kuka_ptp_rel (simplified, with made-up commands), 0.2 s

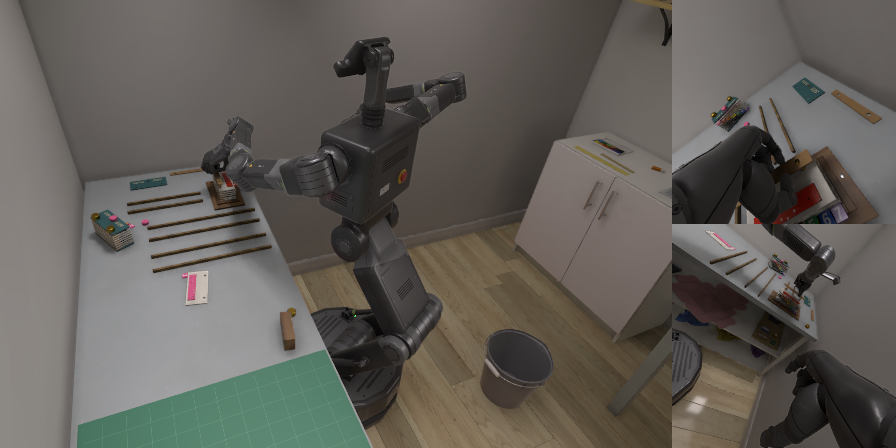R joints 39 102 -56 118 118 -41 -47, 324 -382 966, 0 0 -100, 64 77 0, 59, tips 15 -4 124, 15 97 125, 6 43 74, -10 40 66, -22 39 59. L joints 66 -1 -62 50 16 -97 101, 628 72 905, 8 -4 -100, -51 -86 0, 6, tips 18 -31 106, 18 -62 108, 6 -44 69, -10 -41 61, -21 -40 55. Torso joints 336. Base. Camera -594 1000 1811, 45 -66 -61, -80 -60 6

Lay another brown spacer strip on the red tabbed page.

L: PTP_REL {A1 -0.21, A2 -0.07, A3 -0.02, A4 -0.28, A5 -0.14, A6 0.34, A7 0.06}
L: GRIP(4.2)
